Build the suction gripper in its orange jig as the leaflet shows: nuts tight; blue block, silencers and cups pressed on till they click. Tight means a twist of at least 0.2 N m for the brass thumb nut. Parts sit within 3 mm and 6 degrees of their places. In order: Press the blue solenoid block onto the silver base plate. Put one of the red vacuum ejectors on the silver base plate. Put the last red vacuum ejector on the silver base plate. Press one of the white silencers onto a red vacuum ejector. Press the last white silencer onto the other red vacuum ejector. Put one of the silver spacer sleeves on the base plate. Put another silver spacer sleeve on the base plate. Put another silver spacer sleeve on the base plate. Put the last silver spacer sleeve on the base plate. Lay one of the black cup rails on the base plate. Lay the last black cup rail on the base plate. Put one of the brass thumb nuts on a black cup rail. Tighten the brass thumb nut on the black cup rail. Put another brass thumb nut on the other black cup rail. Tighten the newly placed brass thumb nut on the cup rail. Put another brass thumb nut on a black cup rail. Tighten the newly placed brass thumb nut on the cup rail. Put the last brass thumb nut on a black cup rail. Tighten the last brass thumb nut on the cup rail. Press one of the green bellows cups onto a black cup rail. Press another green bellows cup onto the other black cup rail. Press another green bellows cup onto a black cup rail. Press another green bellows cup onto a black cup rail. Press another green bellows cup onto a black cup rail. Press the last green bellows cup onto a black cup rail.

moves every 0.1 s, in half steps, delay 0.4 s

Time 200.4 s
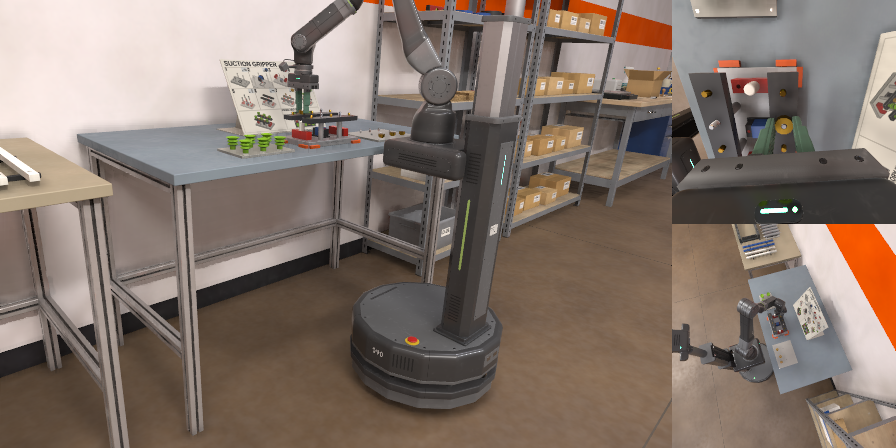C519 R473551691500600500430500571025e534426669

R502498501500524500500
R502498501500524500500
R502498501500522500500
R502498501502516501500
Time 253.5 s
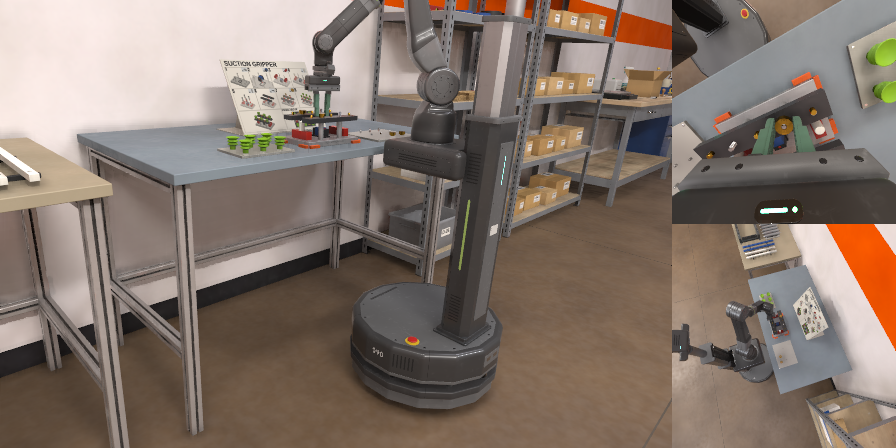C519 R490551673500600500405500469025e547420662

R502500501500564500500
R502500501500550500500
R502500501502532501500
R502500501502524501500
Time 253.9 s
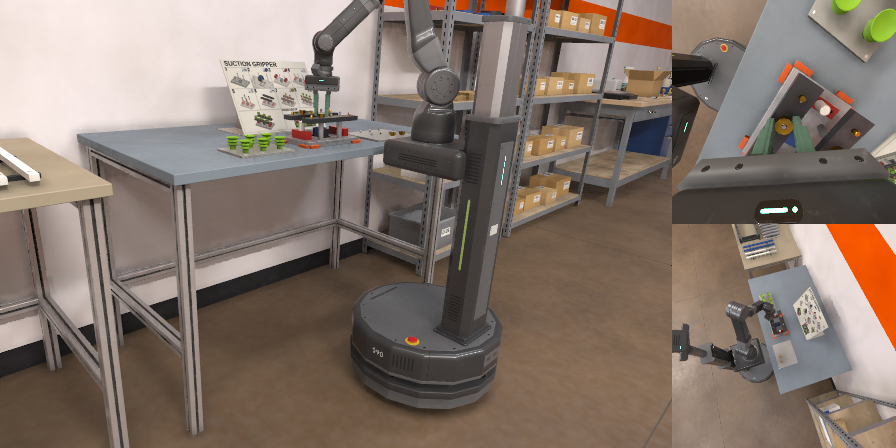C519 R490551673500600500402501521025e546420662

R502500501499522502500
R502500501499520502500
R502500501500524500500
R502500501500542500500
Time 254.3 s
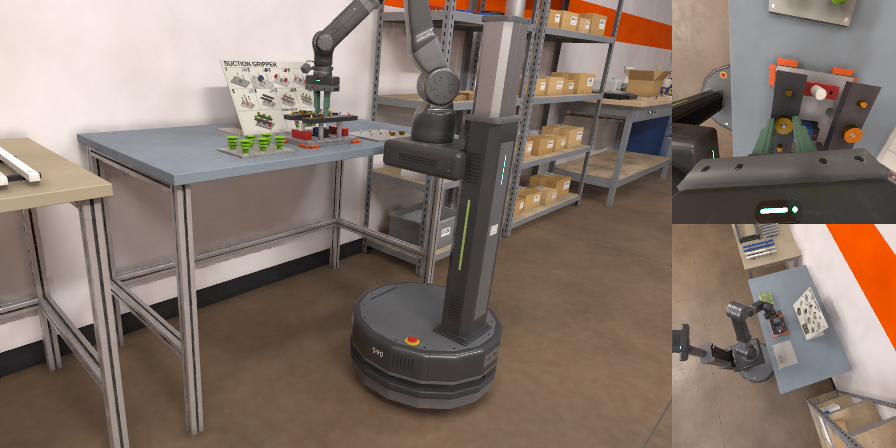C519 R490551673501600500417500555024e546420662

R502500501500556500500
R502500501500548500500
R502500501500482500500
hold
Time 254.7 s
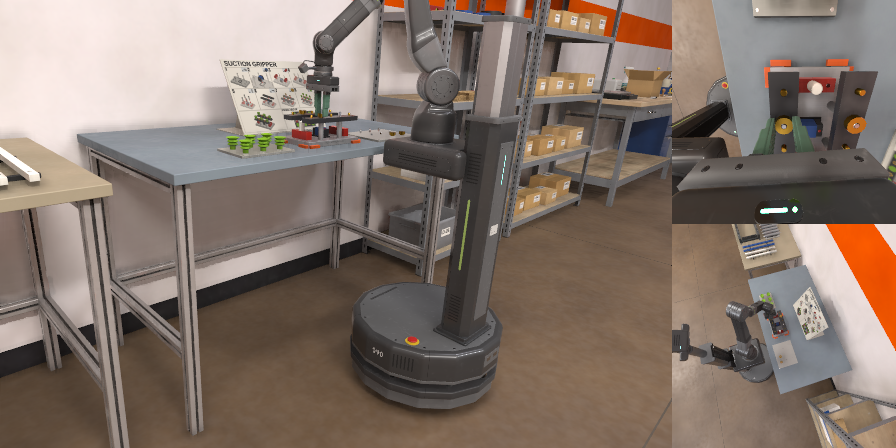C519 R490551673500600500427500568023e547420662

hold
hold
hold
R502498501500500500517
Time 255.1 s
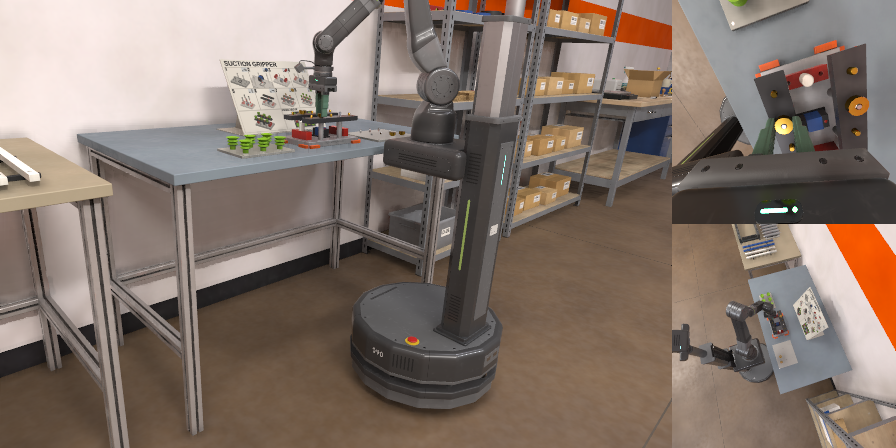C519 R490551673500600500440500580024e547420662

hold
hold
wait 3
R502492501
R502472501
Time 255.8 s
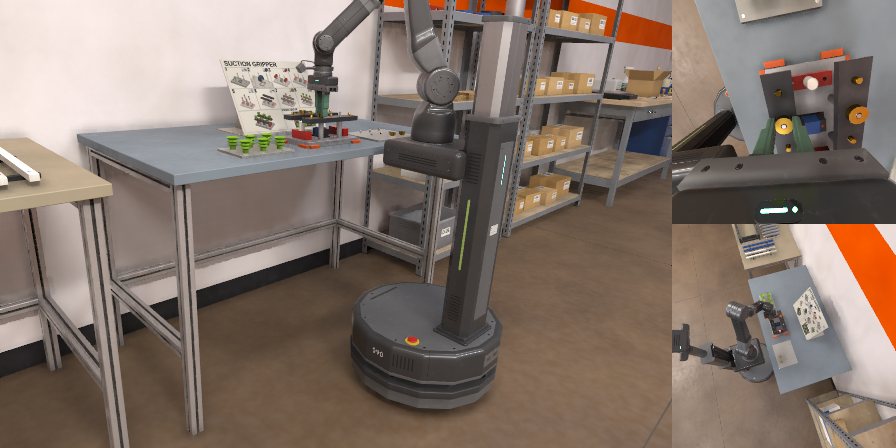C519 R490551673500600500436500577024e547420662

R505460503499496502500
R516468512500490500500
R529484523500482500500
R542494537500472500500
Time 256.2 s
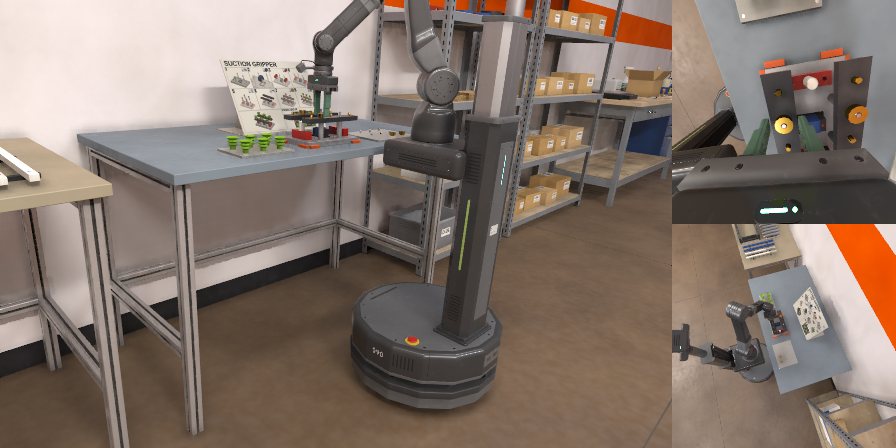C519 R490551673500600500436500577040e547420662

R556500548500462500500
R571504560500454500500
R578504568500448500500
R581506571500446500500
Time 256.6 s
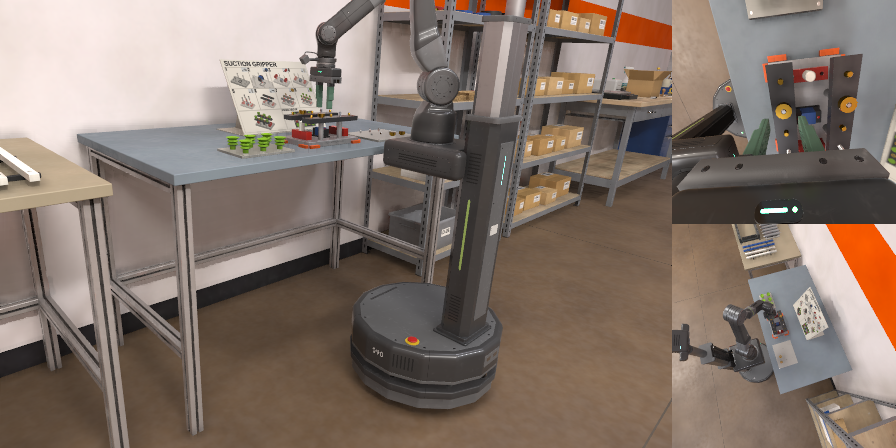C519 R493545676500600500430500572040e554417663

R582508570501446498500
R582508570503444499500
R582508570503444499500
R581510571503446499500
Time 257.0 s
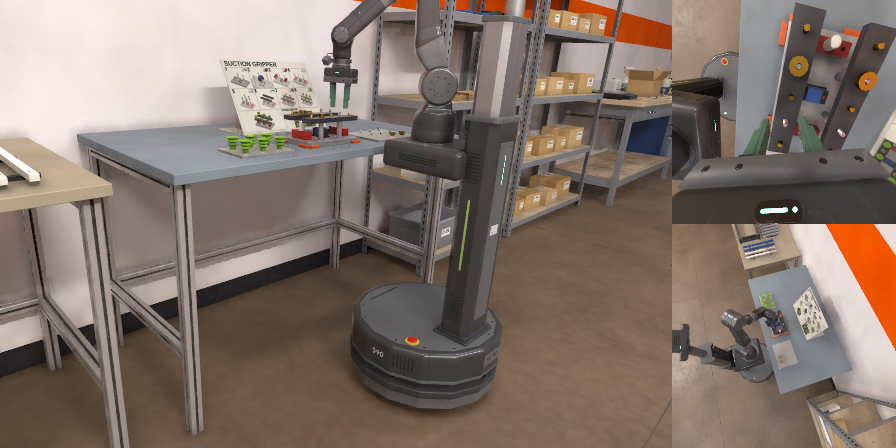C519 R507545688499600499411500545040e563415667

R581514571501446498500
R581516571501444498500
R580518569503446499500
R575520564503450499500
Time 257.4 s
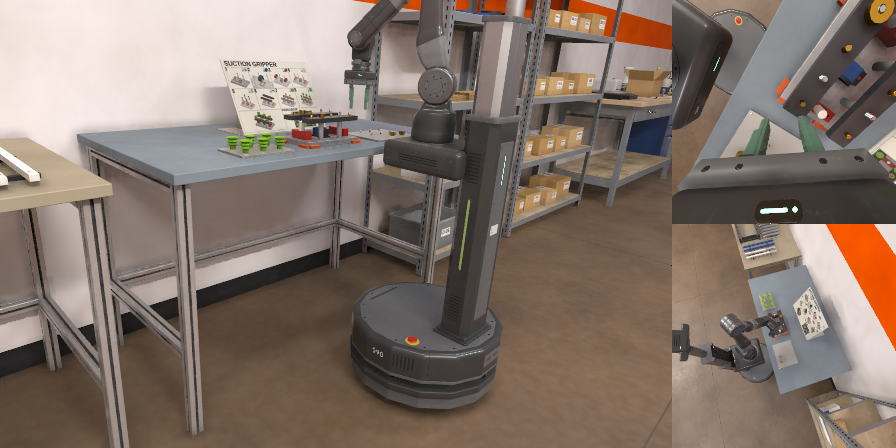C519 R525547703499600499400499505040e570414670

R568522561501454498500
R558528554501460498500
R547532544503466499500
R538536532504474497500
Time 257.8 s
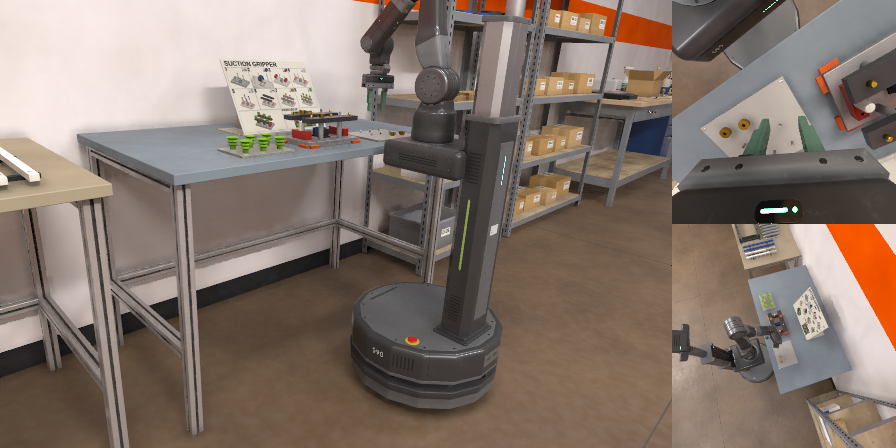C519 R542550718499600499406499465040e571414676

R528540525501480498500
R518540518501486498500
R513534511501492498500
R507524504
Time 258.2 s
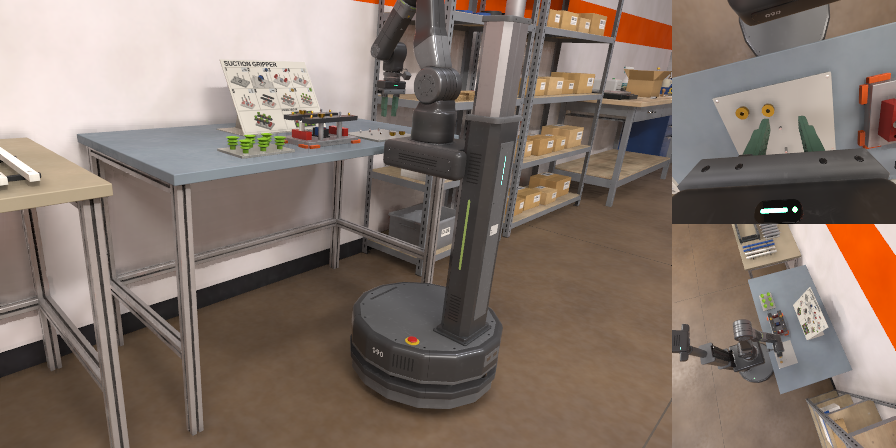C519 R555556729499600499421499438040e568417687

R504516502
R502508501502500501500
hold
hold
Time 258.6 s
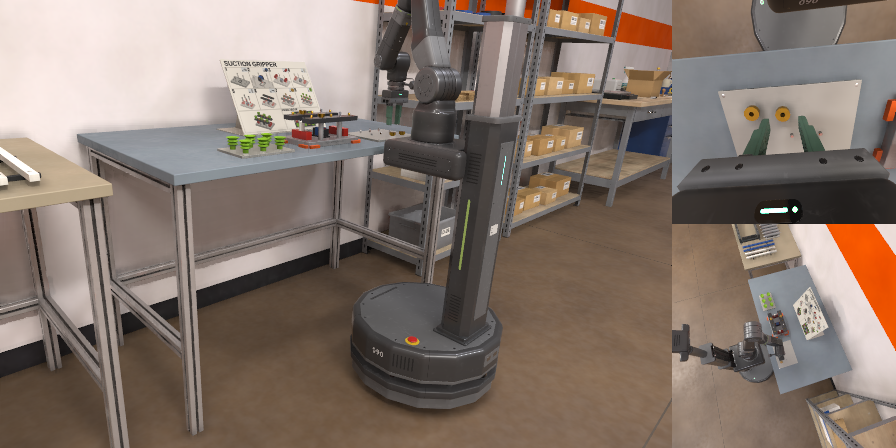C519 R560564733500600499429500430040e563420698

hold
hold
hold
R499500497
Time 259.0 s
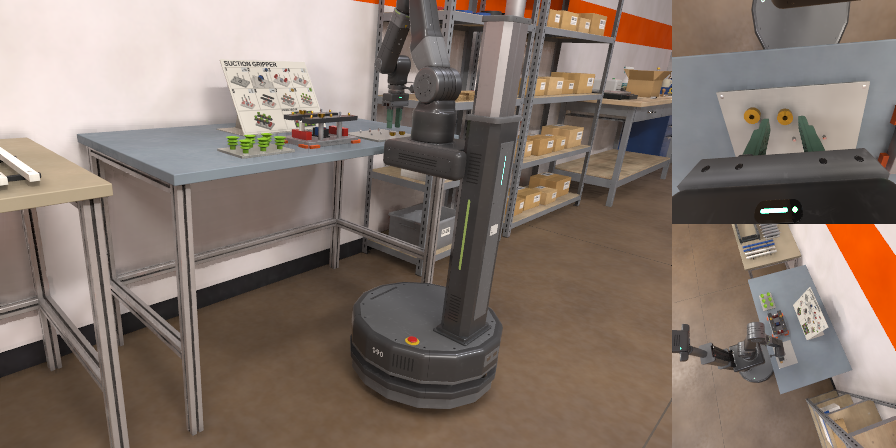C519 R560567734500600500429500429040e562422701

R497500496
hold
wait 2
R501516498
R499532497
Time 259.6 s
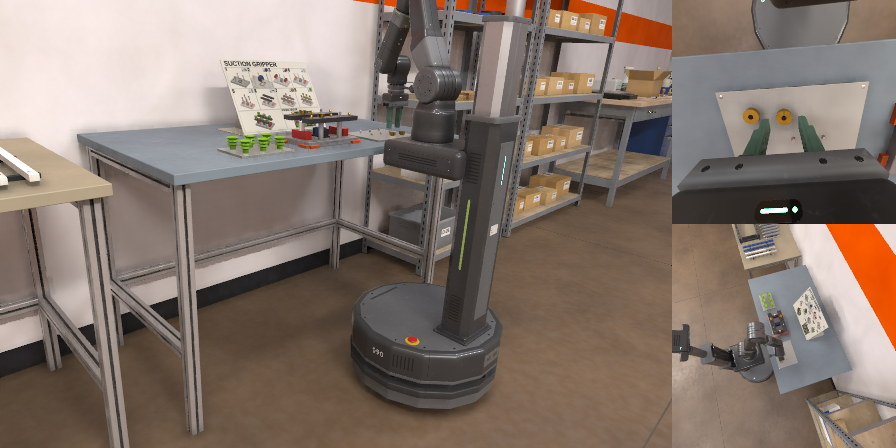C519 R560567734500600500429500429040e562422701

R498532499
R500522500
R501510498
hold
hold
